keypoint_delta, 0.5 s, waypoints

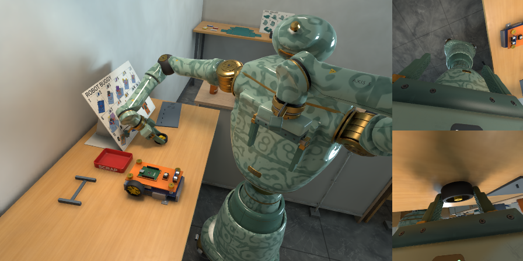R -112 707 928, 64 72 26, -38 0 93, 63. L 223 378 464, 0 100 0, -70 0 71, 110. Base. Camera 728, 5 57 82, 100 -9 0

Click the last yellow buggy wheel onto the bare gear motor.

R502467487483513517481513494 L500500500
